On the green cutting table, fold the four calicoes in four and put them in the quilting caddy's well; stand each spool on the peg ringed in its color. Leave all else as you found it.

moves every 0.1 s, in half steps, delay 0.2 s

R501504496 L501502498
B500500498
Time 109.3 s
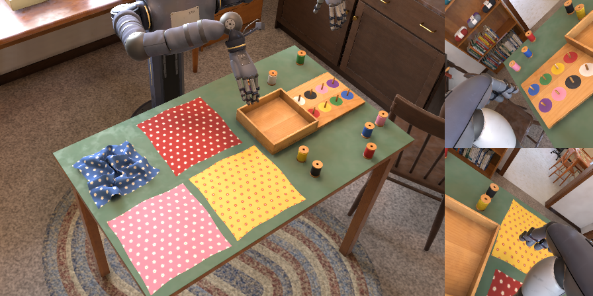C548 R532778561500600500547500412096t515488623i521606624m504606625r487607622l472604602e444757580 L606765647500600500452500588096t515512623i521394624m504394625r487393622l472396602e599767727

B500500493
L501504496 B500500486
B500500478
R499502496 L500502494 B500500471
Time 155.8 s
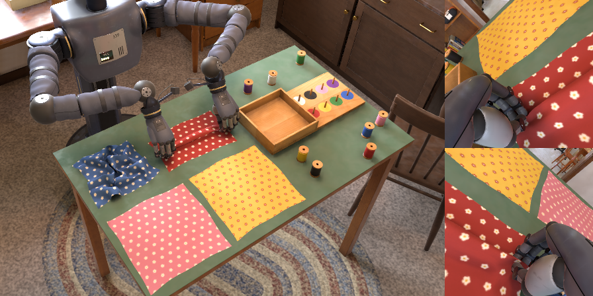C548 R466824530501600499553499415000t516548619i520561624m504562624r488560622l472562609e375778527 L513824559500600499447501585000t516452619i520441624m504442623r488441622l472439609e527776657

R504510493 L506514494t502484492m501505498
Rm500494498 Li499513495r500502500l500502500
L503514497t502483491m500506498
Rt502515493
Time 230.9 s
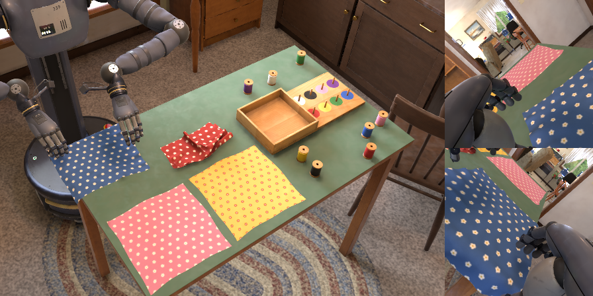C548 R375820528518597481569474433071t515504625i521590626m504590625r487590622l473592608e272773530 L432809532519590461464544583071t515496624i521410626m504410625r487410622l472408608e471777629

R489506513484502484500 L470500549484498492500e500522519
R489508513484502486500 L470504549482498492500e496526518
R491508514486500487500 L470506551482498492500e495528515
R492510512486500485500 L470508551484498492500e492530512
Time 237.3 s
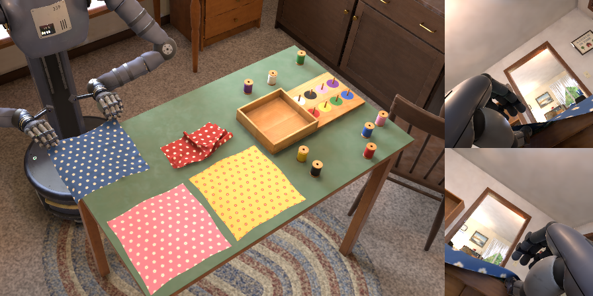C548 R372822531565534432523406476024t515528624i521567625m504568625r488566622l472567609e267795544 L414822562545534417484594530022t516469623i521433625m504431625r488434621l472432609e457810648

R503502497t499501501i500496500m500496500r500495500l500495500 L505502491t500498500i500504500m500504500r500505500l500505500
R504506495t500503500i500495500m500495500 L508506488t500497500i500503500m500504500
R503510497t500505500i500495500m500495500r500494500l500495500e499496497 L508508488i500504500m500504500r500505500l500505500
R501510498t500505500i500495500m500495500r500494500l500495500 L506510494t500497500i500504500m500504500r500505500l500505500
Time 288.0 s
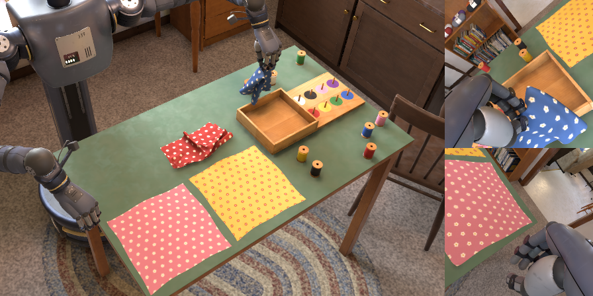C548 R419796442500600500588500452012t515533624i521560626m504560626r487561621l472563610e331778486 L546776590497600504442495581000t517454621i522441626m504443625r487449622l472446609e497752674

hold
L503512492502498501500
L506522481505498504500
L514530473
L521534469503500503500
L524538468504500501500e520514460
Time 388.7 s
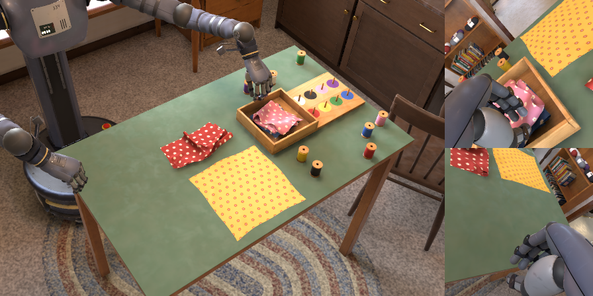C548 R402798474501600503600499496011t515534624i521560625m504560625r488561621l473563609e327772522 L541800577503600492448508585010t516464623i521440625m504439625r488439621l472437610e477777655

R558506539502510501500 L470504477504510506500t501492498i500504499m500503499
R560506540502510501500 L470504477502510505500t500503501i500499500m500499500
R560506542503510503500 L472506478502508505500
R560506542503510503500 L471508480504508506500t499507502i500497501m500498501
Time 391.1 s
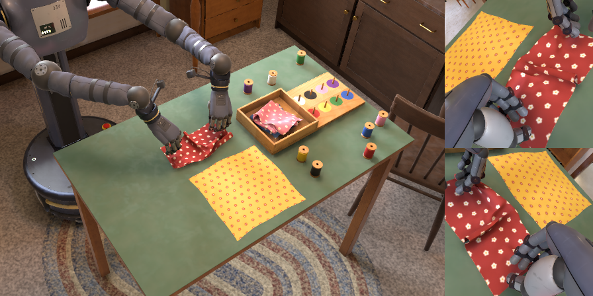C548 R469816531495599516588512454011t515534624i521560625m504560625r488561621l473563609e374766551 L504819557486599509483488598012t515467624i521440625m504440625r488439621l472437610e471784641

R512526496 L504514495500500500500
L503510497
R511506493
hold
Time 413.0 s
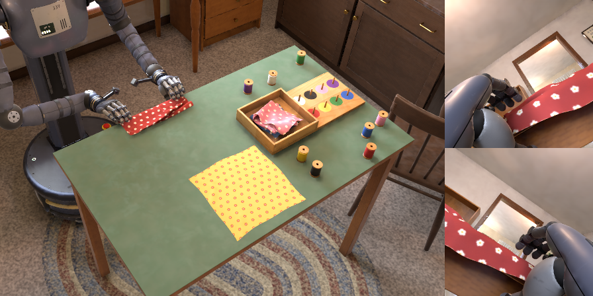C548 R426831568565534432524406476066t515506624i521587625m504587625r488588621l473586610e329818556 L467831598544534417483594530066t515494625i521413626m504413625r488412622l473414610e403823709

R499494504t500503500m500497500r500496500l499502499 L499494504t500497500i500503500m500503500r500503500
R499496502t500503500i500498500m500499500l499501499 L499496504t500497500m500501500r500504500l500500499
R497496501t501509500i500495500m500497500r500495500l499499499 L497496501t501491500i500505500m500503500r500505500l500502499
R497494501t501500500i500499500m500498500l499502498 L497494501t500501500i500501500m500501500l499498498
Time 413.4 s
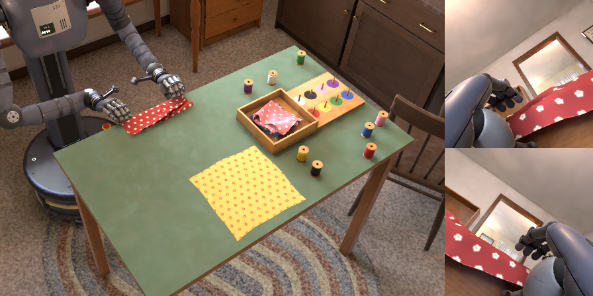C548 R426829568565534433524406476060t515510624i521585625m504585625r488585621l473584611e329818555 L467829598544534417484594530060t515490625i521416625m504415625r488415622l473416611e403823709

R499494502t500506500i500496500m500497500r500495500l499499498 L499494502t500495500i500504500m500503500r500505500l499501498
R500496500t499502500i500497500m500497500l499506498 L500494500t500498500i500503500m500503500r500503500l499494498
R500496500t499504500i500495500m500495500r500495500l500499499 L500494500i500505500m500505500r500505500l500501499
R501494498t500503500i500495500m500495500l500496500 L500496500t500497500i500505500m500505500l500503500
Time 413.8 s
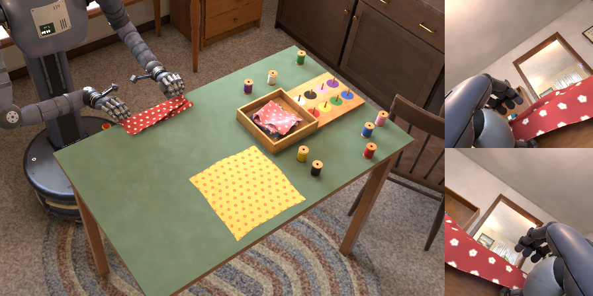C548 R426827568565534433524406476053t515515625i521582625m504583626r488579621l473582610e328818555 L467827598544534417484594530053t515486625i521419626m504417625r488421622l473419610e403823710

R500494500t500504500i500495500m500495500r500495500l500492500 L500496500t500496500i500505500m500505500r500505500l500508500
R500494500t500504500i500495500m500495500 L502496501t500496500i500505500m500505500l500504500
R500494500t500502500i500499500m500499500r500496500l500494500 L502494501t500496500i500505500m500505500r500504500l500504500
R500494500t501509498i500495499m500497499r500496500l500494500 L500494500t500496500m500505500r500503500l500504500
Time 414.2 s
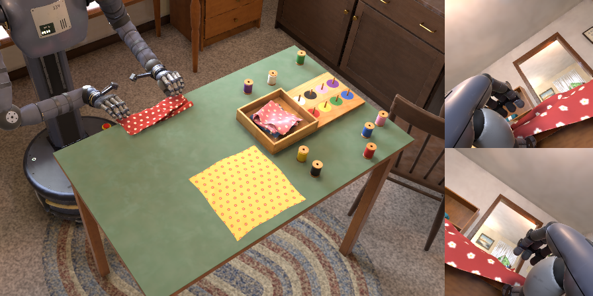C548 R425825569565534433524406476042t515519625i521575625m504577626r488574621l472578609e328818554 L466825599544534417483594530042t515481625i521425626m504424625r488426622l473422609e403822711

R500494500t500505500i500495500m500495500r500496500 L500494500t500497499m500501500r500505500l500507500
R500494500l500497500 L500494500t500490498i500505499m500502500r500505500l500507500
R502496501t499501500i500497500m500495500r500496500l500496500 L500494500t499495500i500505500m500505500r500505500
R502496501t500503500i500496500m500495500e505498498 L500496500m500505500l500503500
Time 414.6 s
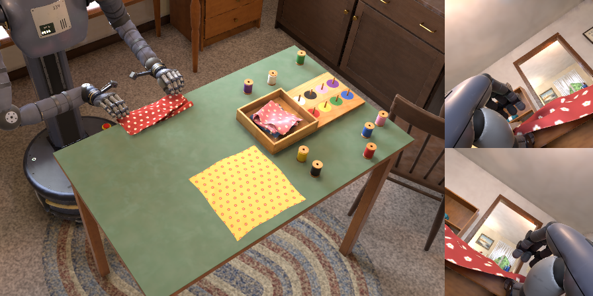C548 R425823569565534433524406476031t515525624i521570625m504572625r488569621l472572609e328818554 L466823599544534417484594530033t516477624i521430626m504428625r488431622l473428609e403822711

R500494500i500498500m500499500r500496500l500496500 L500496500t500499501i500504500m500505500r500504500l500504500
R500494500t501510498i500495499m500498499r500497500l500497500 L501494498t500497500m500505500
R500496500t500504500i500495500m500495500r500496500l500495500 L501494498t500495499m500501500r500504500l500505500
R503498499t500503500m500495500r500496500 L504498495t501489497i500506499m500502499r500504500l500504500
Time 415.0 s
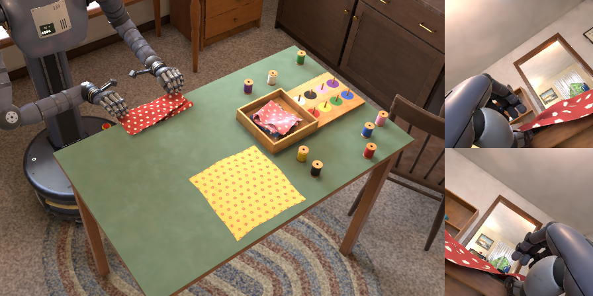C548 R425821569565534432524406476024t515527624i521567625m504567625r488566621l472568609e329817553 L466821600544534417483594530023t515472624i521435625m504433625r488435622l472433609e402822712

R504502495t499500501i500497500m500496500r500496500l501494500 L507504492t500496500i500504500m500505500r500505500l500505500
R504508493t499502500i500496500m500495500r500496500 L508508490i500503500m500504500
R504510493t500503500i500496500r500496500l500494500 L508508490t499501502i500503501m500504501r500505500l500506500
R503510497t500504500i500496500m500495500r500496500l500494500 L504510495t500498500i500504500m500505500r500505500l500506500
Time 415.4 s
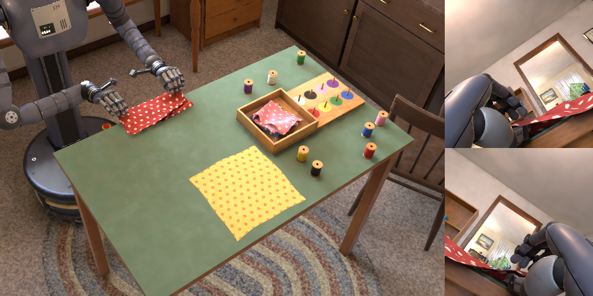C548 R425820569565534433524406476014t515532624i521561625m504562625r488560621l472561610e329817553 L467820599544534417483594530010t515464623i521440625m504438625r488441622l472439610e403822712

R500510500i500495500m500495500r500496500l500494500 L501510498t500496500i500505500m500505500r500505500l500506500
Rt500503500i500496500m500495500r500496500l500494500 L500508500t500495500i500506500m500506500r500505500l500506500
Rt500504500i500495500m500495500r500496500l500494500 Lm500505500r500505500l500506500
Ri500495500m500495500r500495500 Lt500496500i500506500m500505500r500505500
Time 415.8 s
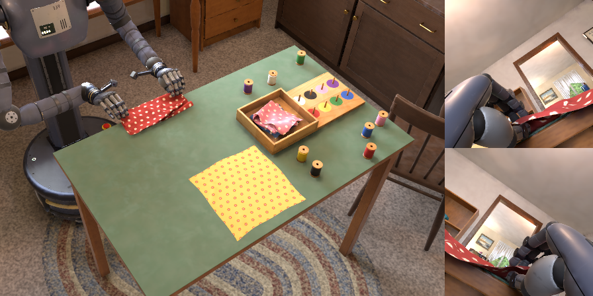C548 R425822569565534433524406476006t515536624i521557625m504557625r488556621l472555610e328817553 L467822598544534417484594530005t515464624i521444625m504443625r488446622l472445610e404822711

Rt500504500i500495500m500495500r500495500 Lt500494500i500506499m500506500r500504500
Rt500505500i500494499m500495500r500495500 Lm500506499
Rt500506500m500495500 Lt500492499m500505499
Lt501489496i499507497
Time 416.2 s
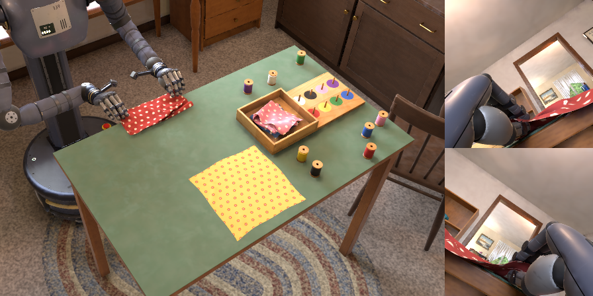C548 R425822569565534433524406476000t515538625i521552626m504551626r488550622l472549610e328817553 L467822598544534417484594530000t515461626i521449626m504450626r488452622l472451610e404822711

Rt501512496i499493497m500496497 Lt502481492i499512495m501505497
Rt502521492i498488495m500494496 Lt503474489i498516494m501507496
Rt503526489i498485494m501492495
hold
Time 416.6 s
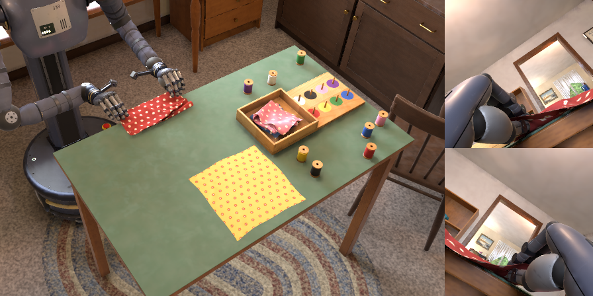C548 R425822569565534433524406476000t514538626i522551626m504549627r488547622l472549610e328817553 L467822598544534417484594530000t515460625i522449626m504451626r488453622l472451610e404822711

hold
Ri495489495
hold
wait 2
R503500499 L501500498
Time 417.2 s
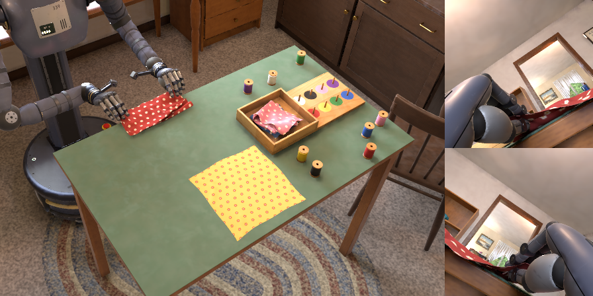C548 R425822569565534433524406476000t514541625i525548625m505550626r488547622l472549610e328817553 L467822598544534417484594530000t516459625i523449626m503451626r488453622l472451610e404822711

R503496499 L501498498
R503492499502500501500 L503494497
R503490497504500501500 L503490497504500501500
R504488495505500504500 L503486497
R501486496 L501484496503500503500
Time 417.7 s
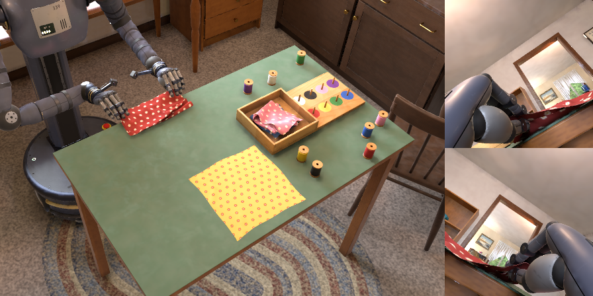C548 R425821569565535433524406475000t514541625i525548625m505550626r488547622l472549610e328817553 L467821598544534417483594530000t516459625i523449626m503451626r488453622l472451610e404822711

R503484497503500503500 L502484494503500503500
R504484495503500503500 L504486495505500504500
R504490495 L504492495
hold
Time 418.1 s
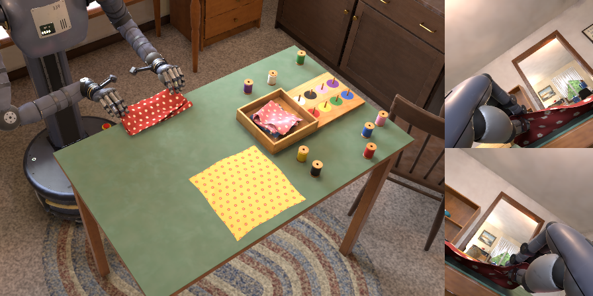C548 R425817568564538434526408473000t514541625i525548625m505550626r488547622l472549610e328816552 L467817598544537418482593533000t516459625i523449626m503451626r488453622l472451610e405822711

hold
hold
hold
R503498499504500501500 L503498499502500501500
R503492497505500504500e505496498 L503492497506500502500
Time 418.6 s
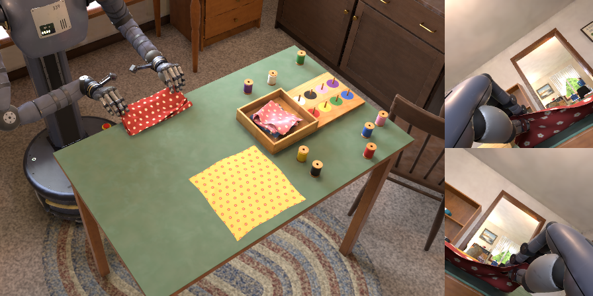C548 R426816568564539434527408472000t514541625i525548625m505550626r488547622l472549610e328816551 L468815597543539419481592534000t516459625i523449626m503451626r488453622l472451610e405822711

R503484497504500506500e506492496 L503486497508500503500
R502480494506500506500e504494495 L504480495507500504500
R503476492507500504500 L504474493507500504500
R503472491504500506500 L503470492508500503500
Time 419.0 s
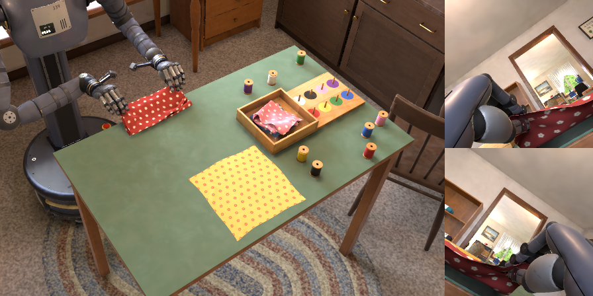C548 R426814568564542435529409470000t514541625i525548625m505550626r488547622l472549610e329814550 L468814597543542420480591536000t516459625i523449626m503451626r488453622l472451610e407821712

R505466487504500506500 L503464491508500503500
R503462486506500506500 L504460489507500504500
R502458482507500504500e509484486 L503458484507500504500
R501456479505500504500 L502458482506500502500
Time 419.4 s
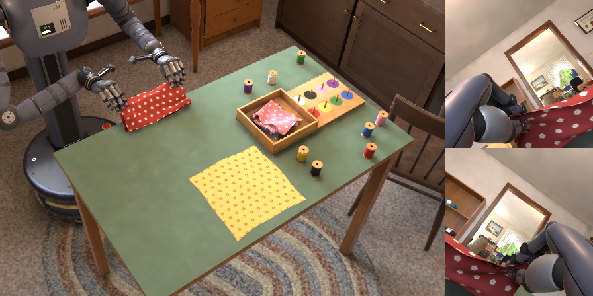C548 R426807566561547437533412466000t514541625i525548625m505550626r488547622l472549610e330813548 L469807596542547422477588542000t516459625i523449626m503451626r488453622l472451610e410821712

R500458475504500506500 L501458477506500502500
R500460470504500506500 L501458473507500504500
R499462466505500504500 L500462468507500504500
R498464463505500504500 L498466463507500504500
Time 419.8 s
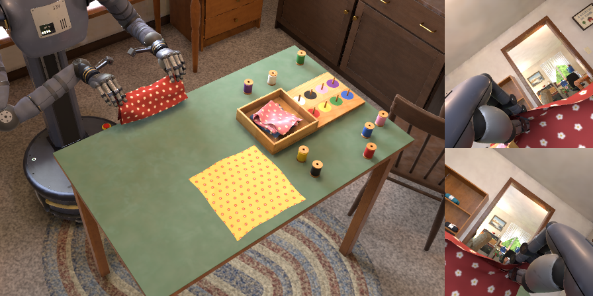C548 R426798562559552439536415462000t514541625i525548625m505550626r488547622l472549610e331809545 L469797593540552425475586546000t516459625i523449626m503451626r488453622l472451610e417822707

R497470459506500506500e495476477 L497470459508500503500
R494474456506500506500e492474474 L496472456508500503500
R493478453504500506500e487476476 L494478456507500504500
R493482453505500504500e482480479 L493482453507500504500
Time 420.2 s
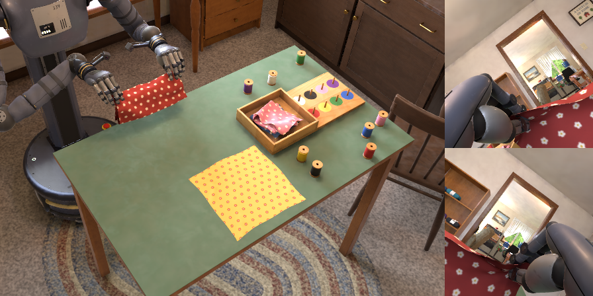C548 R425790555557557441539418459000t514541625i525548625m505550626r488547622l472549610e329805540 L468789586539557428473582550000t516459625i523449626m503451626r488453622l472451610e425825696

R493486451505500504500 L493486451506500502500
R492488451506500506500 L492488451506500502500
R490490450506500506500 L492490451507500504500
R490494448504500506500 L492492451507500504500
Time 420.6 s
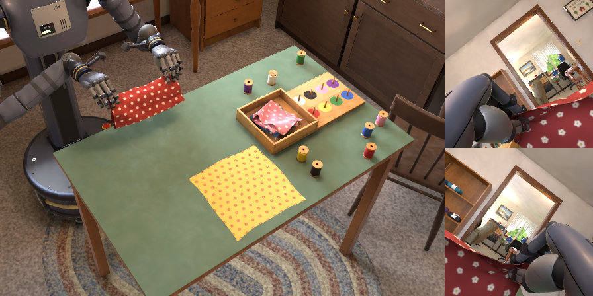C548 R424785547556561443542421456000t514541625i525548625m505550626r488547622l472549610e325800535 L467785577538561430471579554000t516459625i523449626m503451626r488453622l472451610e432827681

R490496448504500506500 L492496451507500504500
R490496448505500504500e470474481 L490498448508500503500
R490498448507500504500 L490498448508502503500
R490500448506500506500 L490498450507502504500
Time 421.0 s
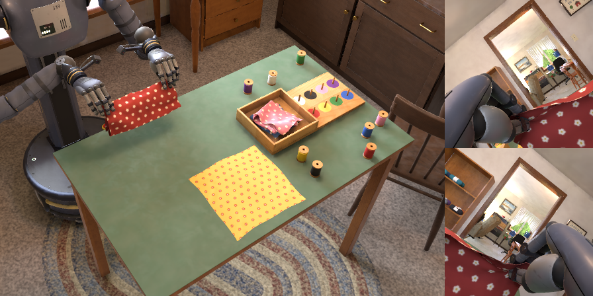C548 R421783535552566446546425452000t514541625i525548625m505550626r488547622l472549610e319796531 L464783566536566434469575558000t516459625i523449626m503451626r488453622l472451610e435827667

R490500450504500506500 L490500450507500504500
R490502448505500504500 L490502450506500502500
R488504447507500504500 L490502448506500502500
R488504447506500506500 L490502448507500504500
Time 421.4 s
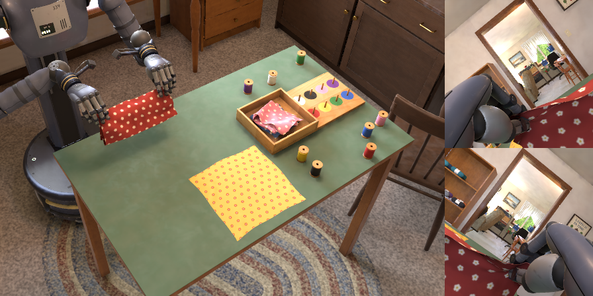C548 R419782525550570449549429449000t514541625i525548625m505550626r488547622l472549610e313791528 L462782556533570437467571562000t515459625i523449626m503451626r488453622l472451610e436825654

R490504450504500506500 L490504450507500504500e510482459
R490504450504500506500 L488504449508500503500e525478470
R488504447504500506500 L490504450508500503500e529472472
R488504447506500506500 L490506450507500504500e529472472
